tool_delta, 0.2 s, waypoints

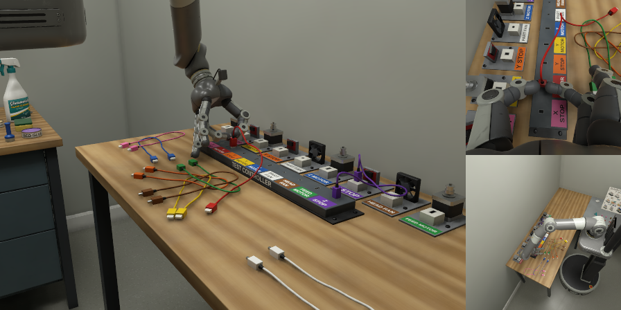R -7 329 1138, 42 71 -56, -83 6 -55, 8, tips 0 -18 159, 30 94 176, 0 13 160, -30 102 174. Base. Camera 378, 0 31 95, 100 1 0

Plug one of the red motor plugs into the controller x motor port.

R494503511499500500492t500520487i500503499m500470480r500507495 B500500500
